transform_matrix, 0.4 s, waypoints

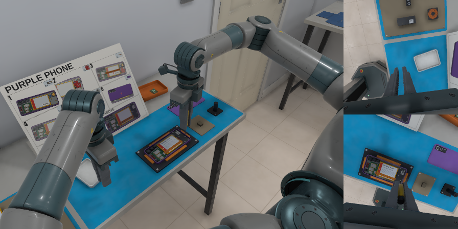R 514 41 931, 0 0 -100, 19 -98 0, 14. L 513 372 939, 0 0 -100, 100 -2 0, 13. Base. Camera 83 537 1545, 53 -53 -66, -70 -71 0
right matrix: 0.981 0.195 0.001 0.514 0.195 -0.981 0.004 0.041 0.002 -0.003 -1.000 0.931; gripper: 0.014
left matrix: 0.023 1.000 0.001 0.513 1.000 -0.023 0.000 0.372 0.000 0.001 -1.000 0.939; gripper: 0.013
base: 0.000 0.000 0.000

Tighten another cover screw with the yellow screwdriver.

right matrix: 0.732 0.681 0.003 0.513 0.681 -0.732 0.001 0.042 0.003 0.002 -1.000 0.922; gripper: 0.000
